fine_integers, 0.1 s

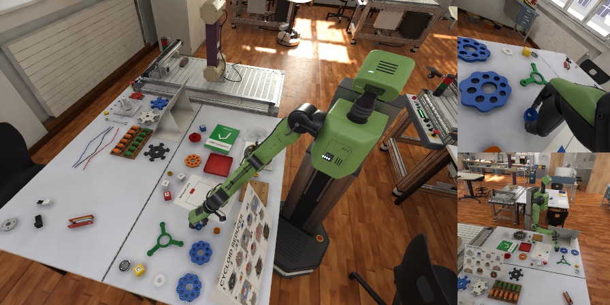R 519 -366 753, 0 0 -100, 78 -62 0, 15, tips 15 26 124, 16 68 125, 7 43 67, -10 41 58. Base. Camera 820 0 1789, -55 -39 -74, -60 80 3
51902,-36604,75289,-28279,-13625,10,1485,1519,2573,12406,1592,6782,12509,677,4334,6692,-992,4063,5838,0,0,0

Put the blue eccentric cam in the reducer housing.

51910,-36589,75293,-28248,-13653,-26,37,1605,3628,12164,1703,5694,12240,677,4334,6392,-991,4141,5703,2,0,0
